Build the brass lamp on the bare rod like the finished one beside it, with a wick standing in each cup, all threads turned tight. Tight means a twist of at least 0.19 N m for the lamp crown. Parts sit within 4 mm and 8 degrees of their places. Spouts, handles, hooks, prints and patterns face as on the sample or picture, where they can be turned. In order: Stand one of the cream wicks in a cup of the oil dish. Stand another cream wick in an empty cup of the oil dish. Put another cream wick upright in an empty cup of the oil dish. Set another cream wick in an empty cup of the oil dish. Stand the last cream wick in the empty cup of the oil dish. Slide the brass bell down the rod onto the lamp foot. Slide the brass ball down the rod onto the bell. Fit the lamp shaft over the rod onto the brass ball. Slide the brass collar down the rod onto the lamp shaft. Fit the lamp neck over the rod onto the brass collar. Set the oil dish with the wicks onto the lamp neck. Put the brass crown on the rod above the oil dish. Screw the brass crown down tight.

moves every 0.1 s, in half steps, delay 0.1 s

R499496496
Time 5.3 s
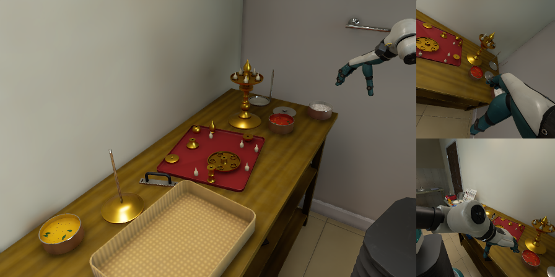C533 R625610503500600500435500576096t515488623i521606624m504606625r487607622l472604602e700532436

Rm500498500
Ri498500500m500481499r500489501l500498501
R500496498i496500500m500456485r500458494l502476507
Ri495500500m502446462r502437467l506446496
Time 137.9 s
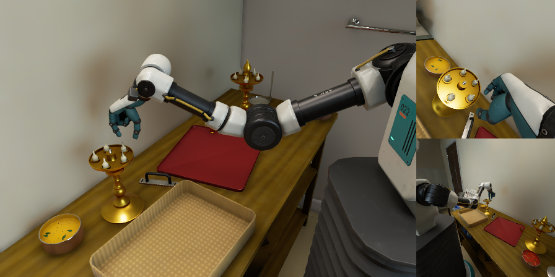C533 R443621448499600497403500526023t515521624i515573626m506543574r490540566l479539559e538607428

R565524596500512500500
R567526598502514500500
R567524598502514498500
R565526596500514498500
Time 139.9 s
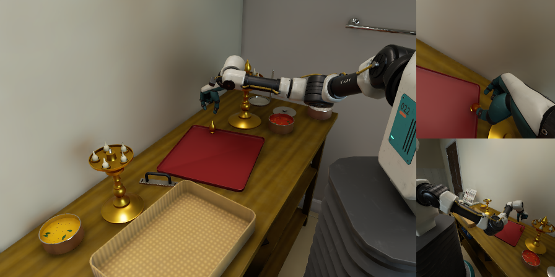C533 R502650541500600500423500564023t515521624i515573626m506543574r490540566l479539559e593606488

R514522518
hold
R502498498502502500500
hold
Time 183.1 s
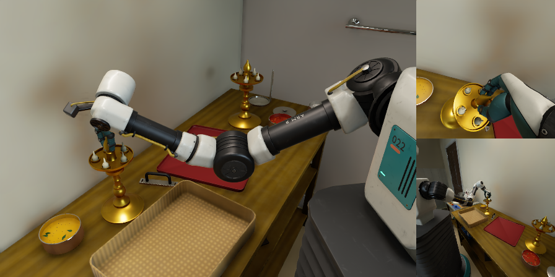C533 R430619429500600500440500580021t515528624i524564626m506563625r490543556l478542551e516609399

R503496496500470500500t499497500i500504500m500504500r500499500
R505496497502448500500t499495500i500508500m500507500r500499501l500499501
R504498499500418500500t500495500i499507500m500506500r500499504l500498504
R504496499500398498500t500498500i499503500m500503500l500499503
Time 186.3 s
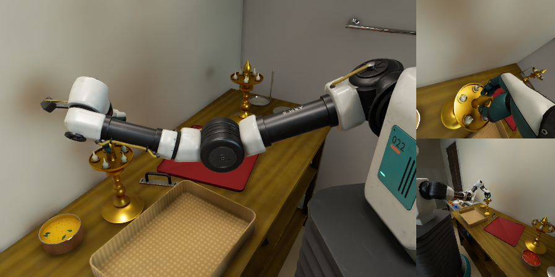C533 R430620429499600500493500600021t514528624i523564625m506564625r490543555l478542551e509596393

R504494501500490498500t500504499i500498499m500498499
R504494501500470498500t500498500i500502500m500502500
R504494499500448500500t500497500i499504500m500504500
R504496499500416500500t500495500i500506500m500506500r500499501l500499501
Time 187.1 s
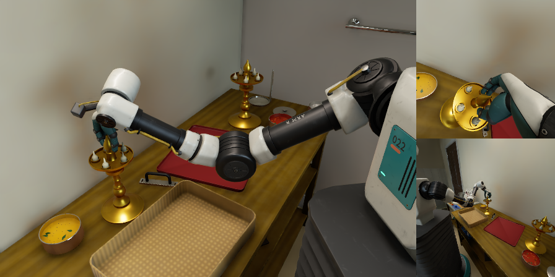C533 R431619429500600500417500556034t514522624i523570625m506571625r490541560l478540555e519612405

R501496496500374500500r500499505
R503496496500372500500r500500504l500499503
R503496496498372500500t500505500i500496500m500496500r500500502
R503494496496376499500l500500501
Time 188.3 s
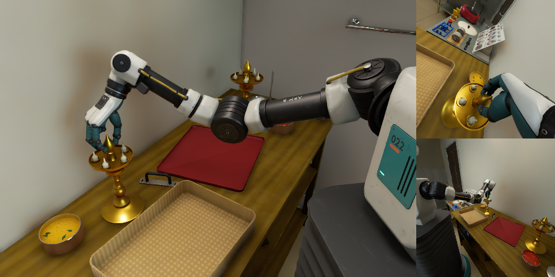C533 R430620429501600500423501436022t513529624i524565625m506565625r490540563l479539557e517598424

R501496496500616502500t505528489i498487496m500487495r500500497l500500498
R500496498500618500500t506531487i497485495m500486494r500500497l500500498
R500496498500620500500r500500497l500500498
R500496498502618500500m499486494l500501498
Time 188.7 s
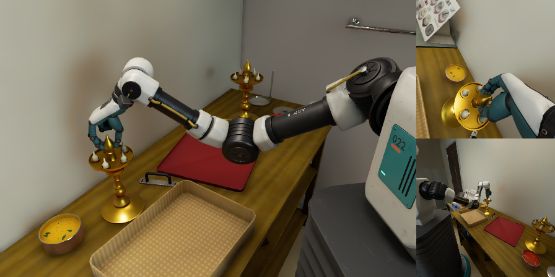C533 R431620429500600500400500505021t514529624i524565625m507565625r490540560l479540554e522611419

R500496500502618500500i498485495r500501498l500501498
R500494500502604500500
R500494500502582500500
R500494500502552500500t506531487r499501499l500501499
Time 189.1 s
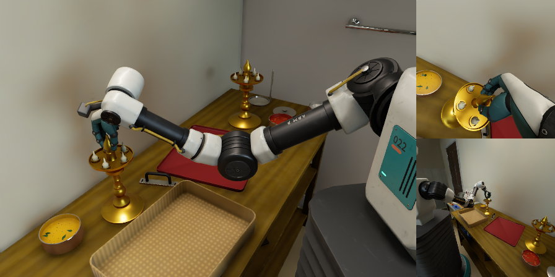C533 R431620429499600500432500573021t514529624i524565625m506565624r490541558l478541552e517610401

hold
hold
Rr500501499
hold
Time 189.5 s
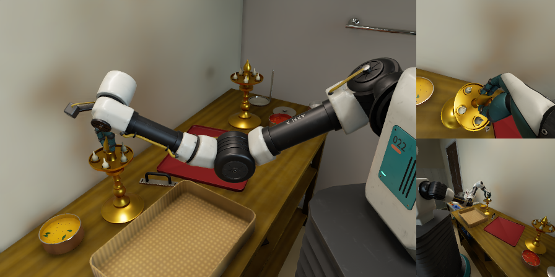C533 R431620429499600500440499580021t514529624i524565625m506564624r490542556l478542551e516609399

Rt504522493i498490497m500491497
R502494500500496498500t501505499i500498499m500498499
R502494500500486498500t500499500i500502500m500501500r500499501
R502496500500468498500t500497500i500504500m500504500
R502496498500446500500t500496500i500505500m500505500
R504496499500420500500i500502500
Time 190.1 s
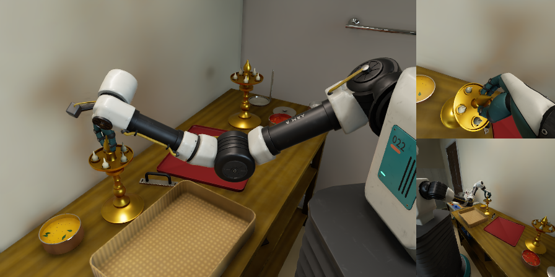C533 R430619429500600500430500571028t515525624i524568625m506567625r490541557l478542551e518611402

R504496499500398500500m500501500
R502496498500386500500t500498500r500500503l500499501
R502496498500382500500t500499500i500501500m500501500r500499504l501498505
R503494496500384500500l500499504
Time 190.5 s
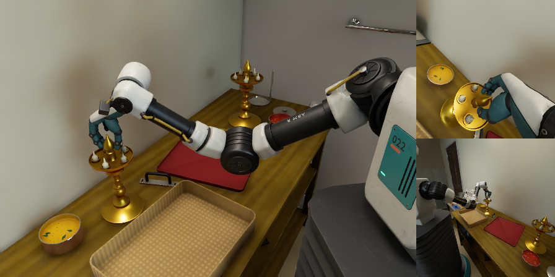C533 R431620429500600501401500515032t514523624i524569625m506570625r490541559l478541552e522611416

R503496496498384500500t501506500i500497500m500496500r500499507l501499507
R503496496498386500500m500496500
R502496498498392500500m500496500
R502494498498408502500t500504500i500496500
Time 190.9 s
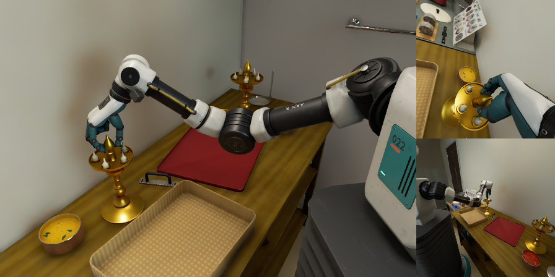C533 R431620429501600501412501452026t515527624i524568625m506567625r490540565l479539559e520604424

R503494496498436502500t499499500m500501500
R503494496500484502500t499502499i499500500m501500500
R503494496500532500500t500515496i498495499m500494498r500501498l500500498
R504496499500574500500t502527491i498490497m500488496r500500497
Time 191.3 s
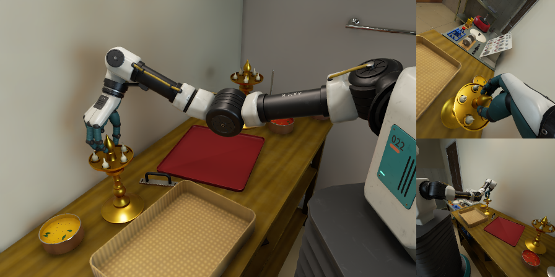C533 R430620429500600500438500421025t516526625i524566625m506567625r490540566l479539560e515595424

R502496498500600500500t502524492r500500497l500500497
R502496498500614502500t503525491i499489496r500500497
R500496498500616500500t503527490i498487496m499488495r500500497l501501498
R500496498500618500500t504530488i498486495m499486494r500500497l501501498
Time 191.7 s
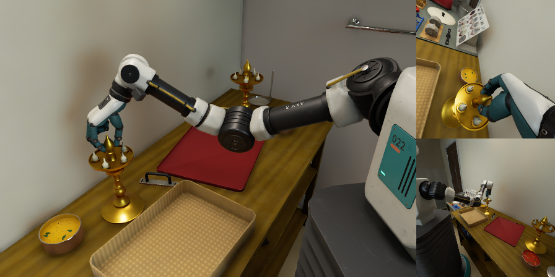C533 R431620429500600500404500473021t514529624i524565625m507566625r490540562l479540557e522609421

R500494498500618500500t505531487m499485494r500500497l501501498
R500496500502618500500l500500498
R502494500502614500500t506532487r500501497l500500498
R502494500502598500500
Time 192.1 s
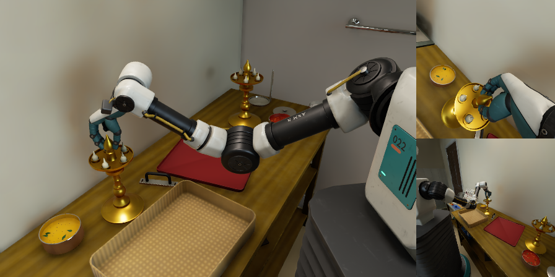C533 R430620429500600499412500547021t514529624i524564625m506565625r490540559l479541554e519612406

R502494502502574500500l500500498
R502494502502544498500
Rt509532487r499501499l500501499
hold
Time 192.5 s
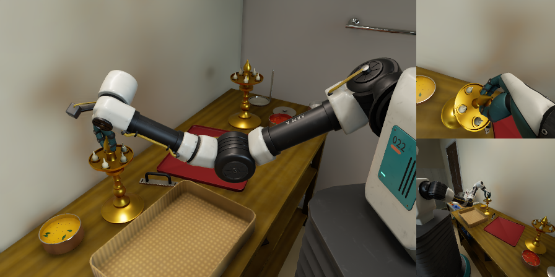C533 R430620429500600500439500579020t511529624i524564624m506565625r490541557l479541552e516609399

Rt511532487r500501499l500501499
R504494503
R504494503500512500500
R504496503500532500500
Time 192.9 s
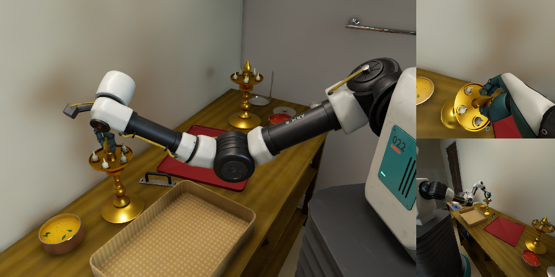C533 R430620429500600500439500580020t512529624i525564624m506565625r490542556l478542551e516609399

R504496503500550500500t511532486i497487495r499501499
R504496503500560498500
R504496503500550498500
hold
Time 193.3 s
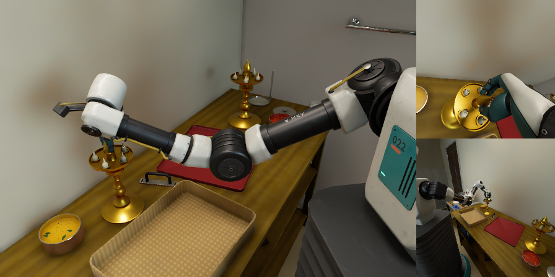C533 R430620429500600500466500594020t512529624i525564624m506565625r490543556l478542551e512602395

Rt513533486m499485493
hold
hold
R506496503500516500500
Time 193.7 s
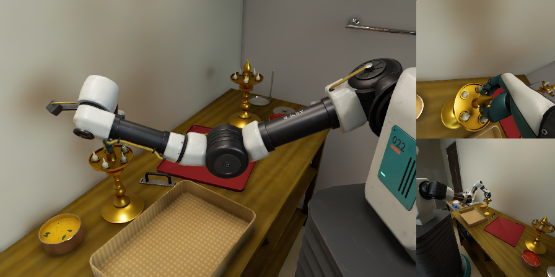C533 R430620429500600500473500596020t512529624i525564624m506565624r489543556l478542551e512602395

R506496503500528500500
R506496503502526498500t514533486
hold
hold
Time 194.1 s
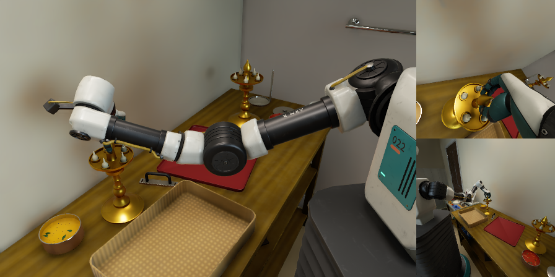C533 R430620429499600500484499599020t512529624i525564624m506565624r489543556l478542551e510598393

hold
Rt508518495i498493498m500493497
Rt499500500i500499500m500499500
Rt500498500i500502500m500502500
Rt501497500i500504500m500504500
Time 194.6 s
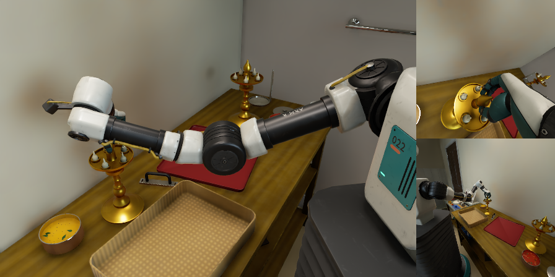C533 R430620429499600501485499599023t511526624i525564625m506565625r489543556l478542551e510598393

Rt502491499i500511500m500510500r500499502l500499501
Rt503491500i499510501m500508501r500498506l501497503
Rt502494500i499505501r500499504l500499504
Rt501499500r501498504l501499503
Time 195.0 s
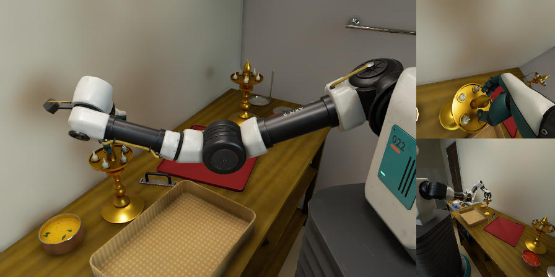C533 R431620430500600501486499599043t514517624i524575625m506574625r490541560l478540554e510598394

Rt501501500r500499505l501500505
Ri500501500
R502490498t500501500i500501500r500501503l500500504
R502478498t500501500r500500502
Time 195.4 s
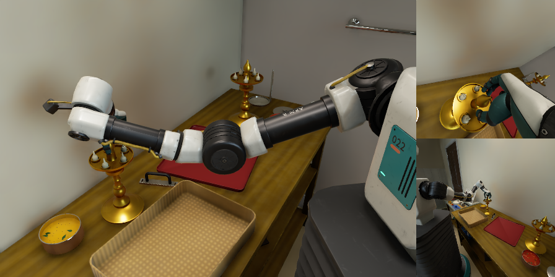C533 R431620429500600501486499599042t515518624i524575626m506575625r490540565l479539558e510598393

R502452498r500500501
R502424498
R512408518
R527414552
